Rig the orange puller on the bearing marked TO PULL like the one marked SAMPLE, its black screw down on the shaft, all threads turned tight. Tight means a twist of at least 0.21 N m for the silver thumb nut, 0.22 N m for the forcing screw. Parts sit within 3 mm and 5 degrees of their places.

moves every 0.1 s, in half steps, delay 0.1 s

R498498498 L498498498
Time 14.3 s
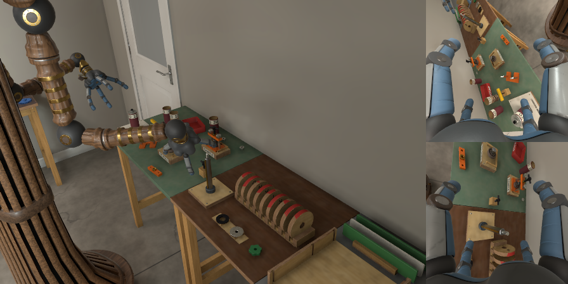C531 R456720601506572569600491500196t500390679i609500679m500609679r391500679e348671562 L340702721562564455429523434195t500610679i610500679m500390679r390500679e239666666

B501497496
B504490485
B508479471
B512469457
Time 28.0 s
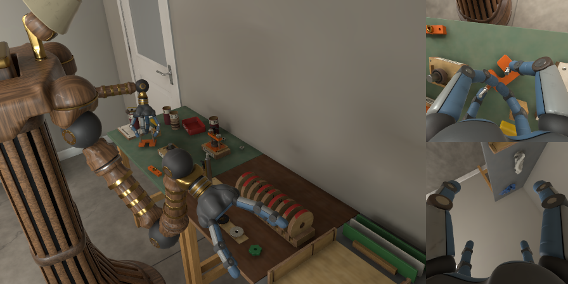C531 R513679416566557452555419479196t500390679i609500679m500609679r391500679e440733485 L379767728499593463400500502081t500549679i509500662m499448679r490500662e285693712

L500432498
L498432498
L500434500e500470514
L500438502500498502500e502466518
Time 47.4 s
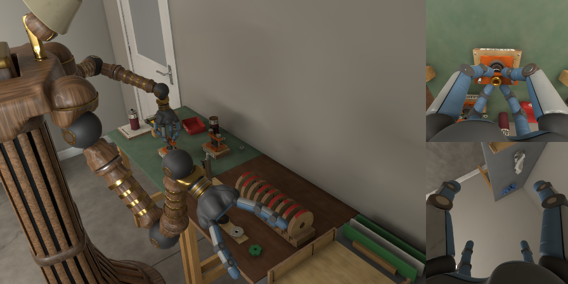C531 R513679416566557452555419479196t500390679i609500679m500609679r391500679e440733485 L419758694501600499401501515031t500527678i526503677m497476678r475497677e324659731

L498502500t498486493
Lt498486493
Lt498486493
Lt498486492
L498500498t499489495i487495494m506514493r513506494
L498498498t500496498i496496498m504505498r504504498
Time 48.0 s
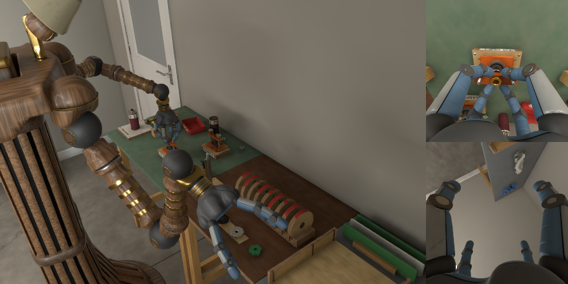C531 R513679416566557452555419479196t500390679i609500679m500609679r391500679e440733485 L419759694501600499401501515031t500527677i525503677m497476677r475497677e324660731

L498496498t500501500i501500500m500499500r500501500e506494501
L498490500t500501500r499501500e504490501
L498482500t500502500i502499500m501498500r498501500e502488502
L498468500t500502500i502499500m501498500
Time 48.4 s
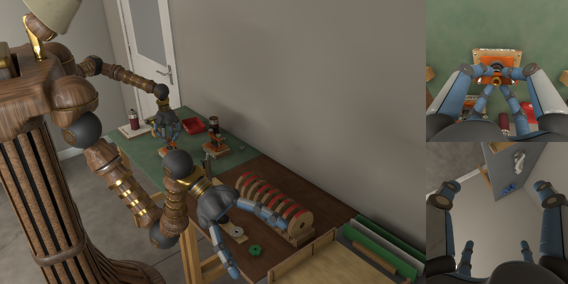C531 R513679416566557452555419479196t500390679i609500679m500609679r391500679e439733485 L419757694501600499401501515035t500529678i527504677m496474678r473496678e324658731

L502456500t500506500i507499500m501492500r493501500
L526442501t500507501i509498501m502490501r491502501
L555434503500498498500r492503501
L579444506502500498500t500503501i505498501m502495501r495502501e569472501
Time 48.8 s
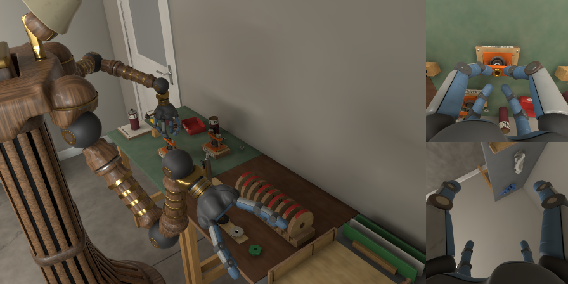C531 R513679416566557452555419479196t500390679i609500679m500609679r391500679e439733485 L423747694502600499401502515049t500535678i534502678m498466678r466498678e328653732

L594460506502500498500e584478497
L601472505502500498500t500501500m501498500e593494490
L601478505e591496486
L601482505501500496500e586498483
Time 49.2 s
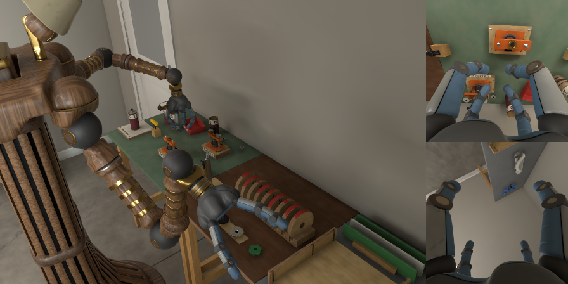C531 R513680416566557452555419479196t500390679i609500679m500609679r391500679e440733485 L441739695503600500401503515054t500537679i537500678m499463679r463499678e343650731

L602488507r499501500e584502479
L602490507501500496500e589506472
L602492507503500496500e587506469
L602496507503500494500e586506465
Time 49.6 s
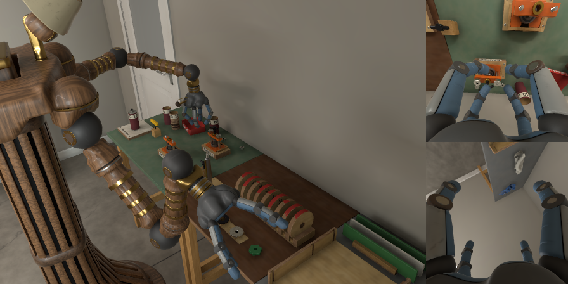C531 R513679416566557452555419479196t500390679i609500679m500609679r391500679e440733485 L465736697504600500401504515055t500537679i537500678m500462679r462500679e363650726

L604500507e587508458
L604500509501500496500e589508452
L602504509503500496500e588510446
L602510507503500494500e587514440
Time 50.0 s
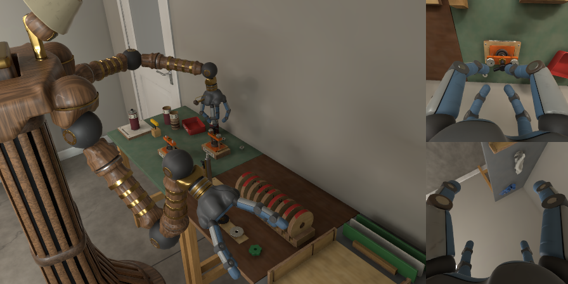C531 R513680415566557452555419479196t500390679i609500679m500609679r391500679e440733484 L492736698506600500401506515055t500537679i537500678m500462679r462500679e387651713

L600514507e590516430
L592524508503500496500
L582536508
L549548506503500496500
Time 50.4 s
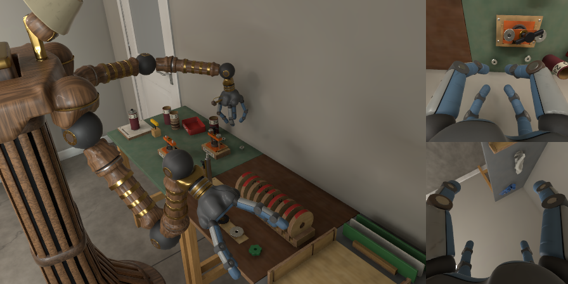C531 R513680415566557452555419479196t500390679i609500679m500609679r391500679e440733484 L514740699508600501401507515055t500537679i537500678m500462679r462500679e406656696

L517554506
L497556506
L494554503e510528481
L496554501
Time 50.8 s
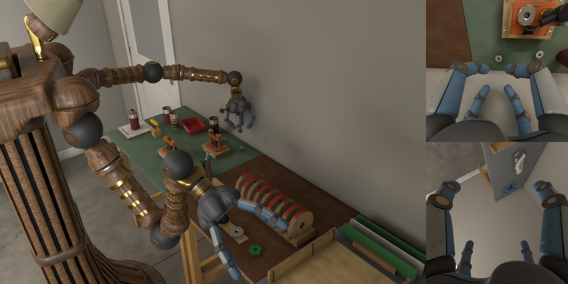C531 R513680415566557452555419479196t500390679i609500679m500609679r391500679e440733484 L519751700509600502402508515055t500537679i537500678m500462679r462500679e409661692

L498552500
L496554501
L496552501
L496548501
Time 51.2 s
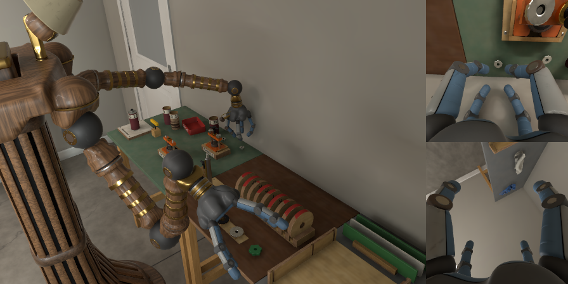C531 R513680415566557452555419479196t500390679i609500679m500609679r391500679e440733484 L519763700509600502402509515055t500537679i537500678m500462679r462500679e411667688

L496540502
L496528501
L496516499
L494506501
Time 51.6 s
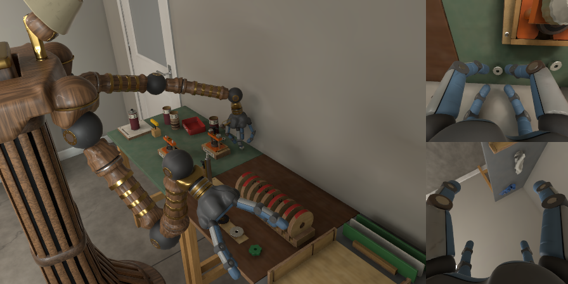C531 R513680415566557452555419479196t500390679i609500679m500609679r391500679e440733484 L519773700509600502402509516055t500537679i537500678m500462679r462500679e412673683

L494502501
hold
hold
hold
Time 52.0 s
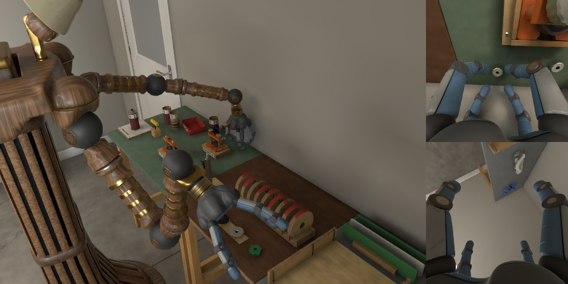C531 R513680415566557452555419479196t500390679i609500679m500609679r391500679e440733484 L519774700509600502402509515055t500537679i537500678m500462679r462500679e412674683

hold
L496496499
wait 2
L494510501t500499500m500501500r501500500
L494522499t500495500i496500500m500505500r504500500
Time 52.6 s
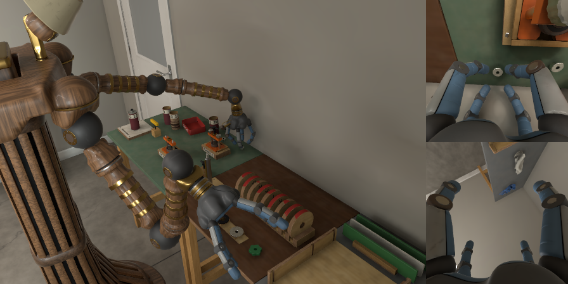C531 R513680415566557452555419479196t500390679i609500679m500609679r391500679e440733484 L519774700509600502402509515055t500537679i537500678m500462679r462500679e412673684

L494528499
L496524499t500495500m500505500r504500500
L496518499t500495500i496500500m500505500r504500500
L496512501t500495500m500505500r504500500
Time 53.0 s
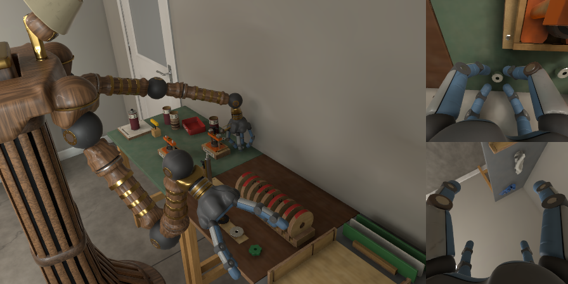C531 R513680415566557452555419479196t500390679i609500679m500609679r391500679e440733484 L519780700509600502402509515044t500532679i534500678m500467679r466500679e414677680

Lt500495500i496500500m500505500r504500500
Lt500495500i496500500m500505500r505500500
Lt500495500i496500500m500505500r505500500
L494498499t500495500i496500500m500505500r505500500
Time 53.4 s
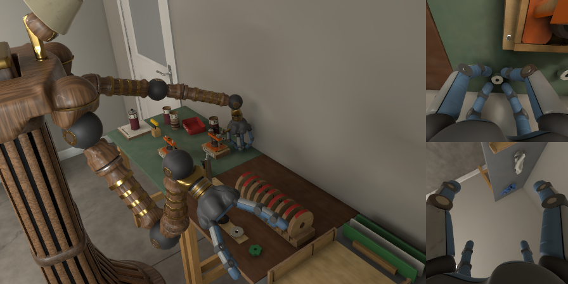C531 R513680415566557452555419479196t500390679i609500679m500609679r391500679e440733484 L519781700509600502402509515032t500525679i529500678m500473679r471500679e414678678

L494498499t500495500i496500500m500505500r505500500
Lt500495500i496500500m500506500r505500500
Lt500500499i496500500m500501499r505500500
Lt500501499i496500500r505500500
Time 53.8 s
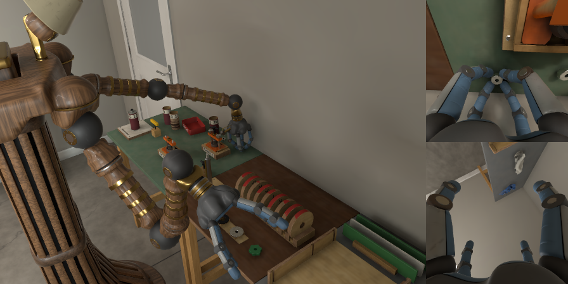C531 R513680415566557452555419479196t500390679i609500679m500609679r391500679e440733484 L519781700509600502402509515024t500521680i524500679m500477680r477500679e414678678

Li496500500r500500499
Lt500499500i499500500m500502499r502500499
Lt500496498i495500497m500507497r507500496
Lt500494497i492500496m500510496r510500496
Lt500494497i492500496
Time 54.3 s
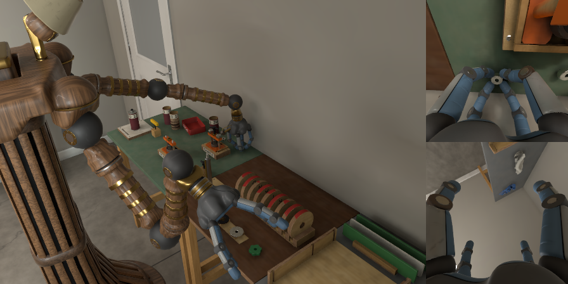C531 R513680415566557452555419479196t500390679i609500679m500609679r391500679e440733484 L519782700509600502402509515025t500522679i522500679m500477679r478500679e414678678

hold
hold
L496490499
L494480499
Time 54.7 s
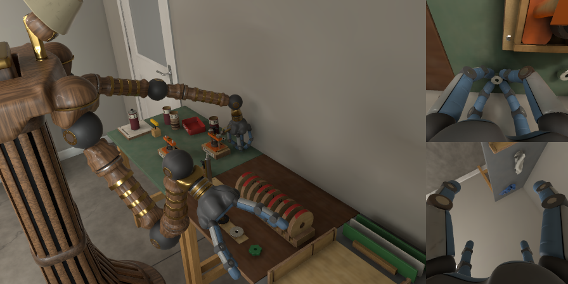C531 R513680415566557452555419479196t500390679i609500679m500609679r391500679e440733484 L519782700509600502402509515023t500521678i522501678m500478679r479500679e414678678

L494466501e499480510
L494456501e500472514
L496444501
L496438499
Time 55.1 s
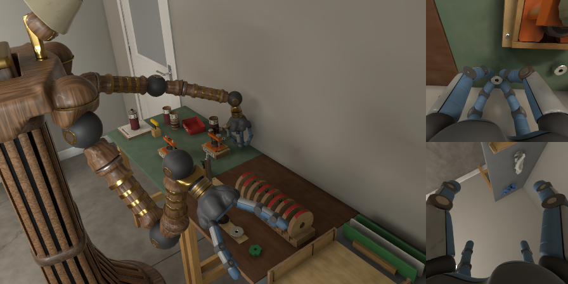C531 R513680415566557452555419479196t500390679i609500679m500609679r391500679e439733485 L519774700510599503402509515023t500521678i522501678m500478679r479500679e412672685

L496436501
L494436499498498500500t500494497i491499495m500510495r511500494
L488432498498492500500t500493497i490499495m500511495r512500494e493464523
L477428493498482502500m500512494
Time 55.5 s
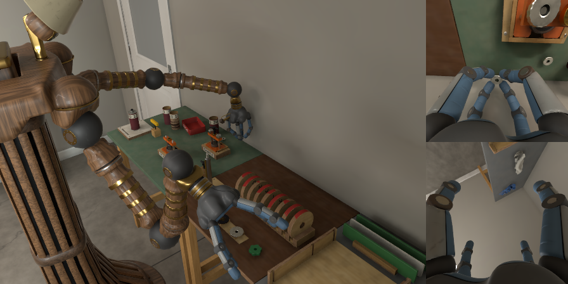C531 R513680415566557452555419479196t500390679i609500679m500609679r391500679e439733485 L518762700510599502402509515023t500521678i522500678m500478679r479500679e409667690

L454426486496464502500
L433430478494450503500t500493496
L419438478494444503500e443466558
L411444479496442502500e442466554
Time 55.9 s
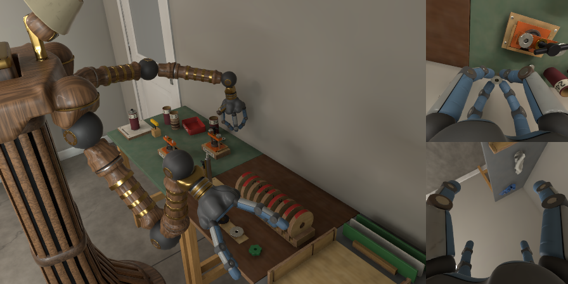C531 R513680415566557452555419479196t500390679i609500679m500609679r391500679e440733484 L509746697508600503401508489022t500521678i522500678m500478678r479500679e400658702

L405454480497442504500e440474548
L402464478495444505500e443484542
L403470480495444505500e440488538
L399474481497442504500e438486536
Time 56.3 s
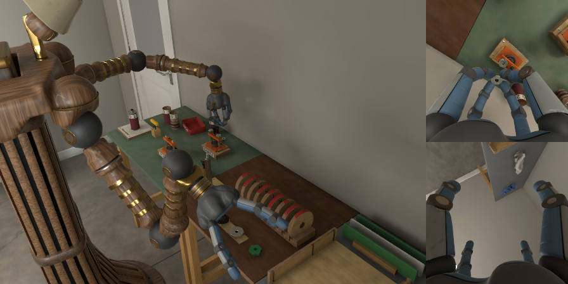C531 R513680415566557452555419479196t500390679i609500679m500609679r391500679e439733485 L489736692505600504415507448022t500521678i522500678m500478678r479500679e385651715

L397478481499442504500
L395484481499444504500
L397488483499444504500e437500526
L395494483499442504500e435496525
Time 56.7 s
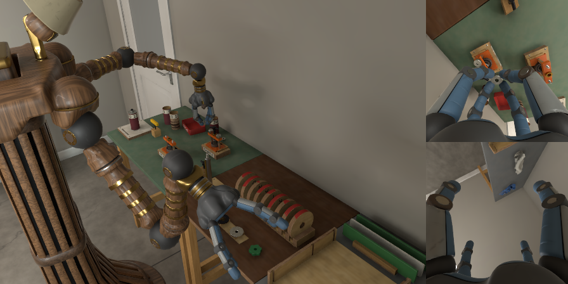C531 R513680415566557452555419479196t500390679i609500679m500609679r391500679e440733484 L467731688502600505445506417022t500521678i522500678m500478678r479500679e369648723

L395500483498442502500e436502520
L395504485500442502500e432510519
L396512487501442504500e435516514
L400524489501444504500e435520512
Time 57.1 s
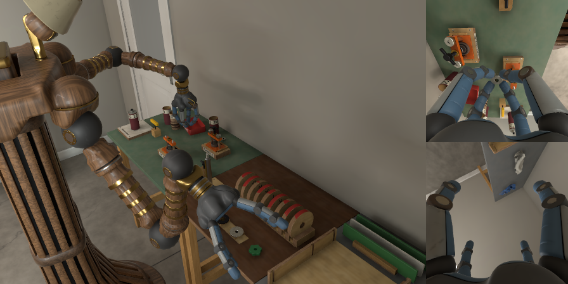C531 R513680415566557452555419479196t500390679i609500679m500609679r391500679e439733485 L444731685499600506486506401022t500521678i522500678m500478678r479500679e353648729

L408542494501444504500e442528507
L424556502502444504500
L461562509502452502500
L495562511502462502500
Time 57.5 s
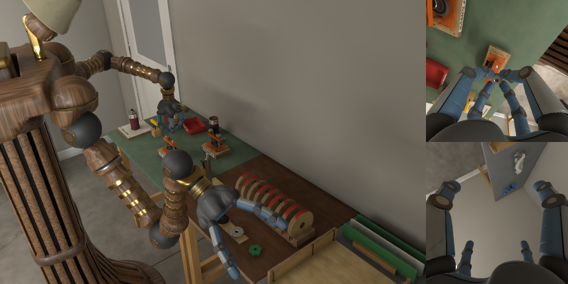C531 R513679415566557452555419479196t500390679i609500679m500609679r391500679e440733485 L424739684495600506529507405022t500521678i522500678m500478678r479500679e338654731

L505544507502480502500
L502520502
L498506498
L496500499t501495498i494500497m500508496r509500496
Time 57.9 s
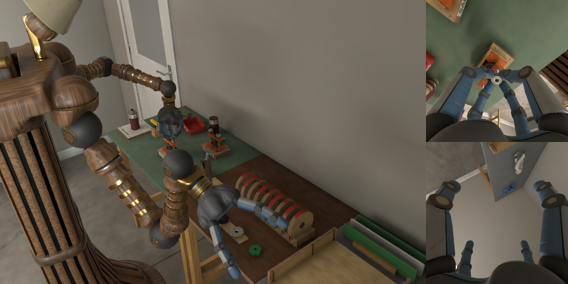C531 R513680416566557452555419479196t500390679i609500679m500609679r391500679e440733485 L424749686493600506545509411022t500521678i522500678m500478678r479500679e338662730

Lt501495498e502492502
Lt501495498
Lt501495497
hold
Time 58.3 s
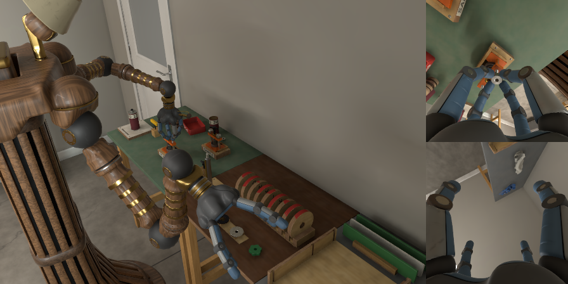C531 R513679415566557452555419479196t500390679i609500679m500609679r391500679e439733485 L424750685493600506545509411023t500521679i522501678m500478678r479500679e338661730

hold
L500498500
hold
hold
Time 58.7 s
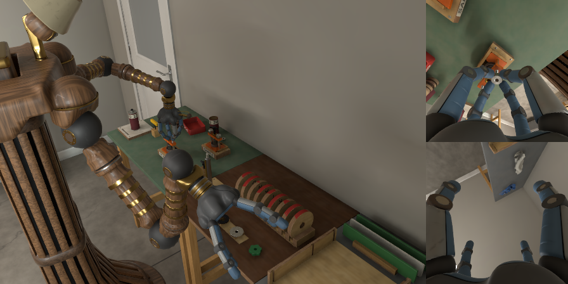C531 R513679416566557452555419479196t500390679i609500679m500609679r391500679e439733485 L424750685493600506545509411023t500521678i522501678m500478678r479500679e339661730

hold
L500500500
L500502502500498498500
L500504502
L500506500500500498500
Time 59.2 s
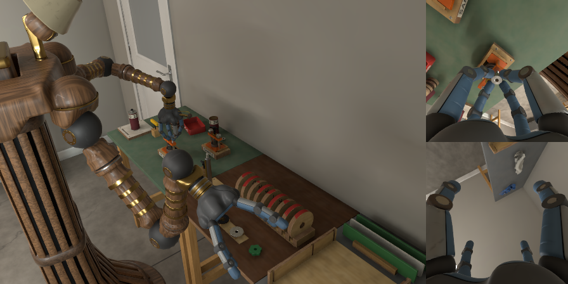C531 R513679416566557452555419479196t500390679i609500679m500609679r391500679e439733485 L424750686493600506546508411023t500521678i522501678m500478678r479500679e339661730

L498508500
L498508500
L498508500
L498508500
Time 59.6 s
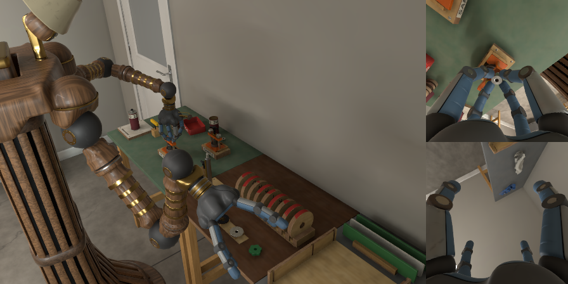C531 R513679415566557452555419479196t500390679i609500679m500609679r391500679e439733485 L425752686494600506546508411023t500521678i522501678m500479678r480500679e338662730

L498496500t501494497i492499496m499510495r511500494
Lt501493497
Lt501494497
Lt501494497
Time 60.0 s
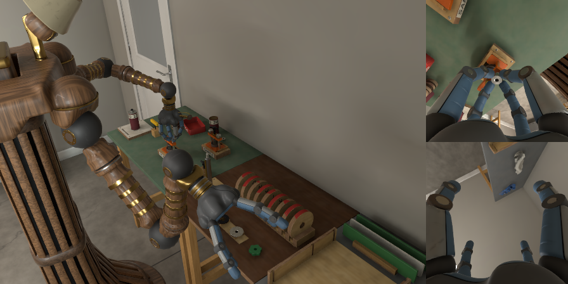C531 R513679416566557452555419479196t500390679i609500679m500609679r391500679e439733485 L425752686494600506546508411023t500521678i522501678m500479678r480501678e338663730

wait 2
L500496498t501494497r510500495
L500492498t501494497
L498492500t501494497
L496496501499498496500t501494497
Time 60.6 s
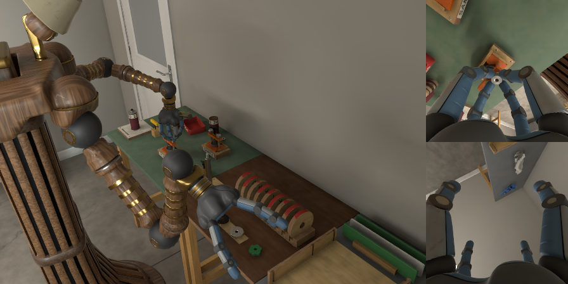C531 R513679416566557452555419479196t500390679i609500679m500609679r391500679e439733485 L425751686494600506546508411023t500521678i522501678m500479678r480501678e338662730

Lt501494497
L496504501500500498500t501494497
L496506501t501494497
L498506498t501494497
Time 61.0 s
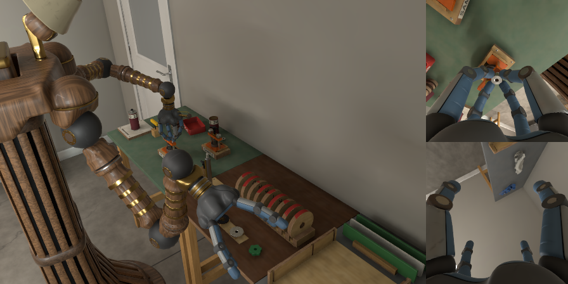C531 R513679416566557452555419479196t500390679i609500679m500609679r391500679e440733485 L424752686496600506546507412023t500521678i522501678m500479678r480501678e336663730

L498506498t501493497
L498508500t501493497r510501495
L498508500t501494497
L498506500t501494497
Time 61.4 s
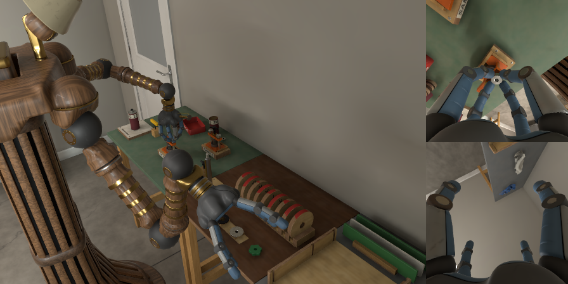C531 R513679416566557452555419479196t500390679i609500679m500609679r391500679e440733485 L424754686496600506546507412023t500521678i522500678m500479678r480501679e337664730

L498504500
Lt501493496i491499496m500512494r512500494
L498498500t501492496
Lt501493497
Lt501493497
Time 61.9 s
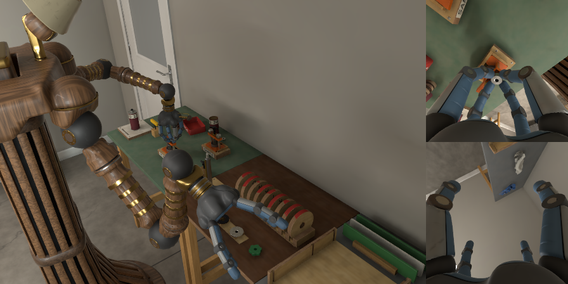C531 R513680415566557452555419479196t500390679i609500679m500609679r391500679e439733485 L424753686496600506546507412022t500521678i522500678m500479678r480501678e336665730

Lt501492497
Lt501492496
Lt501492496
L498500500498518500500t501492496
L498500500496554501500t501493496i490500495
L498500500494582499500t501493496e499468506
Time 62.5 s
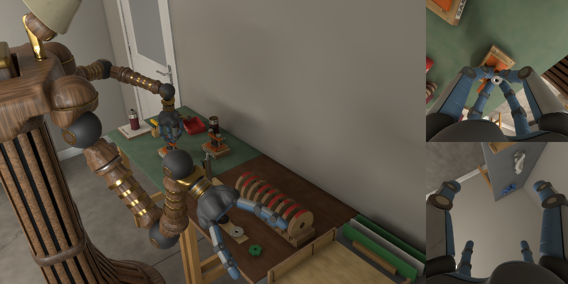C531 R513679415566557452555419479196t500390679i609500679m500609679r391500679e439733485 L424753686496600505541506409022t500521679i522500678m500479678r480501678e336664730

L498500500494592499500t501492496
L498500500494592501500t501492496
L498500500494592499500t501492496e501472504
L498500500494592499500t501492496
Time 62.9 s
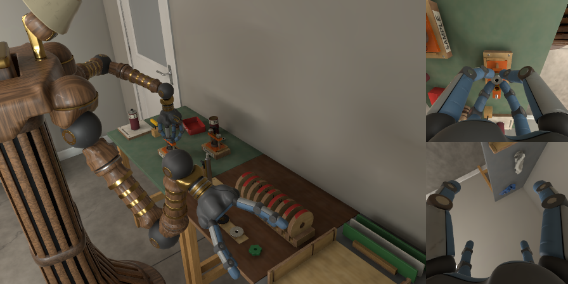C531 R513679416566557452555419479196t500390679i609500679m500609679r391500679e439733485 L424754686498600503476502403022t500521679i522500678m500479678r480501679e336658731

L498500500496594499500t501492496r512499494e502470504
L498500500498594498500t501492496
L498500500500596500500t501492496i491500496
L498500500500596500500t501492496e516472500
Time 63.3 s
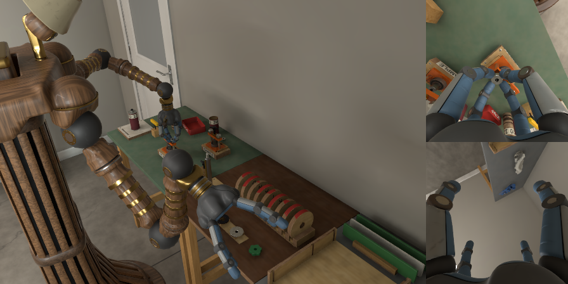C531 R513679416566557452555419479196t500390679i609500679m500609679r391500679e440733485 L424754686500600500418500443022t500521679i522501678m500479678r480501678e336651732

L500500500500596500500t501492496
L500500500500594500500t501492496m501511495
L500500500500592500500t501492496e520476497
L498500500500592500500t501491495
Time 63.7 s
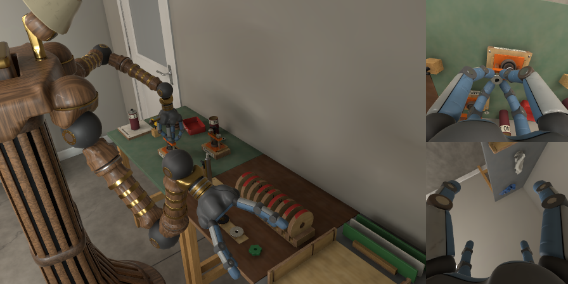C531 R513679416566557452555419479196t500390679i609500679m500609679r391500679e439733485 L425754686501600500401500514022t500521679i522501678m500479678r480501678e338645732

L498500500500592500500t501491495
L500500500500592502500t501491495e520476497
L500500500500592502500t501491495
L500500498500592500500t501492496e514478498
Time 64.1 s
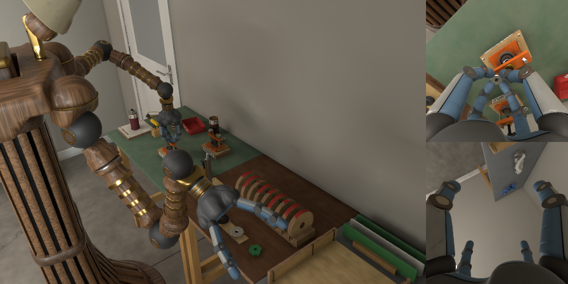C531 R513679416566557452555419479196t500390679i609500679m500609679r391500679e440733485 L425754686500600500434500575022t500521679i522501679m501479678r480501678e341639731

L498500498500592500500t501491496i490500495
L498500500502592500500t501491496
L498500500502592500500t501491495e516482496
L500500498500592500500t501491495
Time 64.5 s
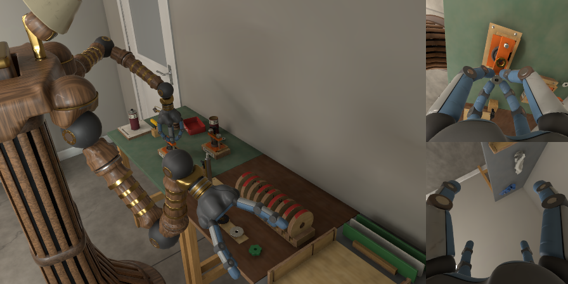C531 R513679416566557452555419479196t500390679i609500679m500609679r391500679e439733485 L425754686500600500500500600022t500521679i522501679m501479678r480501678e344635731

L500500500500592500500t501491495e514486496
L498500500500592500500t501491496i491500496
L498500498500592500500t501492495i490500495r511500494e514482496
L498500498500592498500t501492495
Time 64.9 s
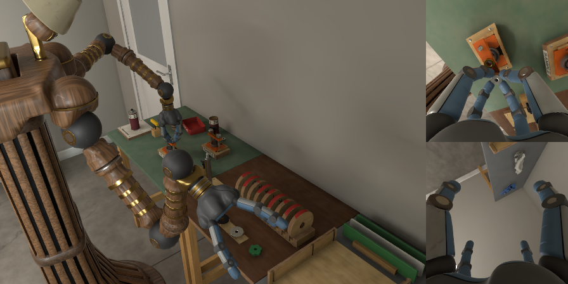C531 R513679416566557452555419479196t500390679i609500679m500609679r391500679e440733485 L425754686500600500572500570022t500521679i522501679m501479678r480500678e347629730

L498500500500592498500t501491495m499511495e510486497
L498500500500592500500t501491496
L498500500502590500500t501491496e517488494
L500500498500564498500t501492496
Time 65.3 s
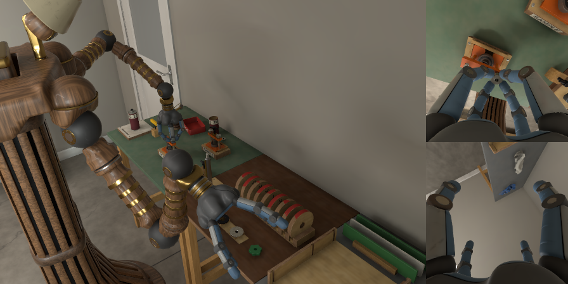C531 R513679416566557452555419479196t500390679i609500679m500609679r391500679e439733485 L425754686500600500600500506022t500521678i522501678m501479678r480501678e349626729

L500500498500526498500t501492496
Lt501492496
Lt501492496
Lt501492496i491500496m500510495r510501495
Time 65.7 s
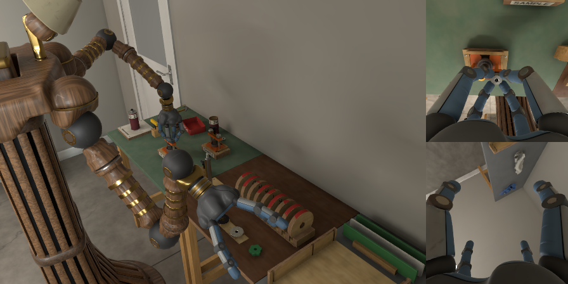C531 R513679416566557452555419479196t500390679i609500679m500609679r391500679e440733485 L425754686500600500599500485022t500521679i522501678m500479678r480500678e349625729

Lt501497498i496500498m500505498r505500498
L500496500500498500500t500501500i501500500m500500501r499500500
L498496500500470500500t500501500m500499500
L498496500500432498500t500502500i501500500m500499500r499500500e494508503
L498496500500412498500t500502500i502500500m500498499r498500500
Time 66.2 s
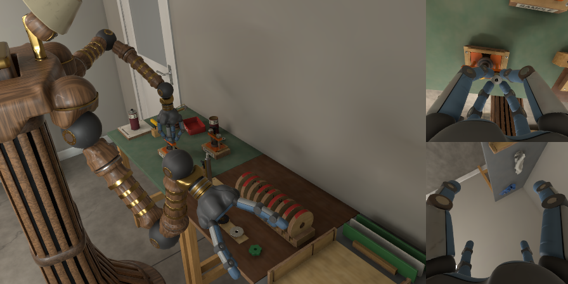C531 R513680415566557452555419479196t500390679i609500679m500609679r391500679e440733485 L425753686500600500600500502026t500522679i524501679m501477679r478500679e349626729

L498496500500408500500t500503500i503500500m499498499r498500499e496516502
L498498500500408500500t500502500
L498498500500408500500i501500500r498500500e496516502
L498500498500408500500t500501500
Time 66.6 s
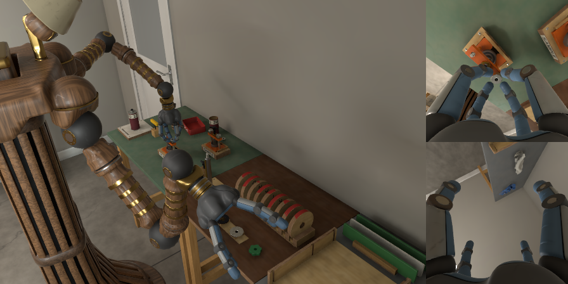C531 R513679416566557452555419479196t500390679i609500679m500609679r391500679e440733485 L425753686500600500568500573031t500525679i526501679m500475678r476500678e346629730

L498500498500408500500i500499500r498500501e496518502
L496500501500408500500
L498498500500408500500e494518503
L498498498500408500500m500499501
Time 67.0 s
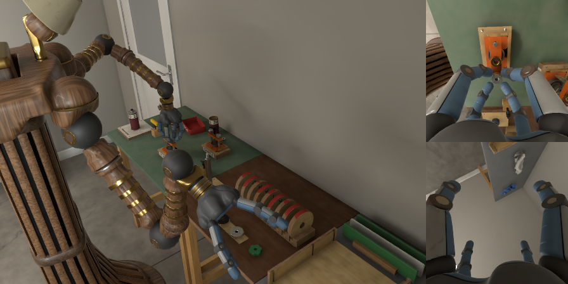C531 R513679416566557452555419479196t500390679i609500679m500609679r391500679e440733485 L425753686500600500503500600032t500526679i526500679m500475678r474500679e344633731

L498500498500408500500e494522503
L498500500500408498500
L498500500500410500500e492518503
L498500500500410500500
